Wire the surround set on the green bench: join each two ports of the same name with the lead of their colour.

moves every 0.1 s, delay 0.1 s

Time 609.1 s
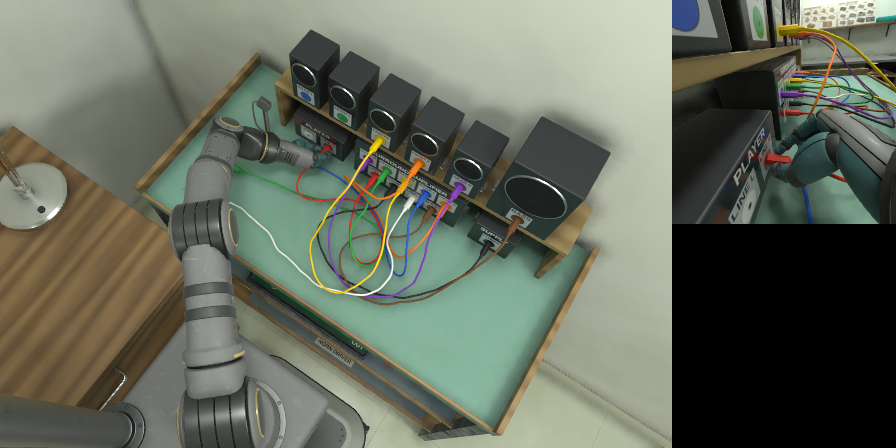C568 R494758397555564554572495431003t507530603i513552606m506538553e453688322

R495478486500480501500t504494501i499504499m500498506
R493478485500477501500t503497501m500500505
R489481485500475501500t502498501m500501505e492454473
R486485487500474502500m500500502e492461474
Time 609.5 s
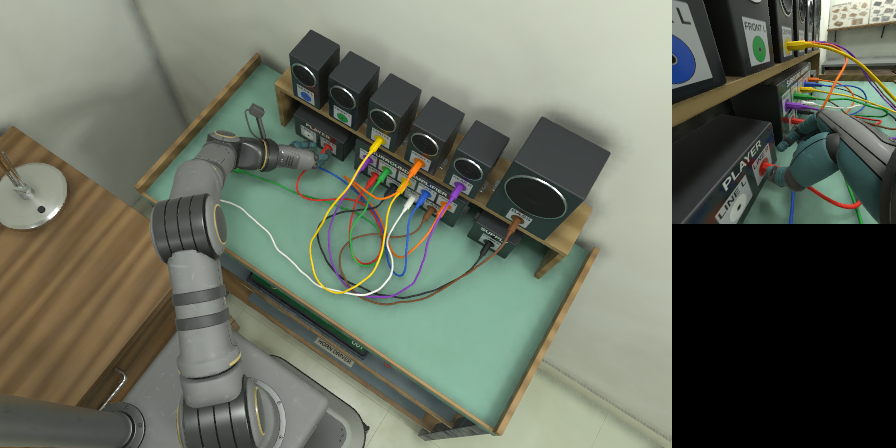C568 R492751394542564564586496448012t511522604i513558605m506536559e451673317

R482489490499474502500m500500502
R480492492499474502500
R477496494499474501500
R475498496500474501500
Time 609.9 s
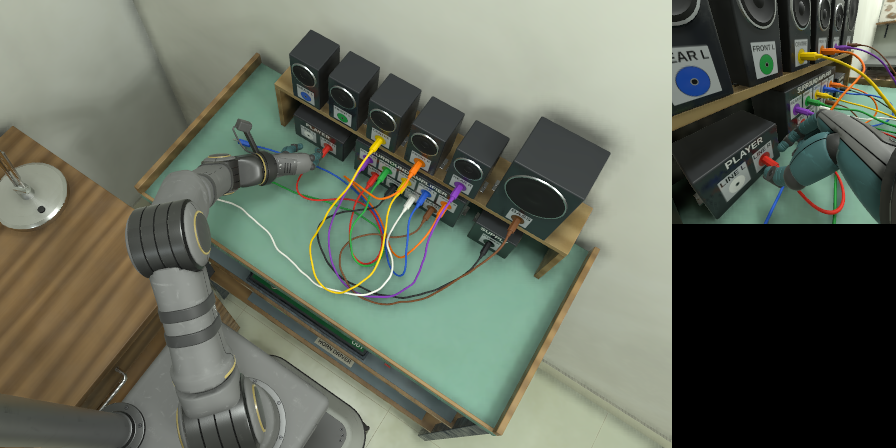C568 R486747391521564573597497475013t512521605i513558605m506536561e449662309

R474499497500474501500
R474500497500474502500
R474501497499474502500
R473502498499474502500
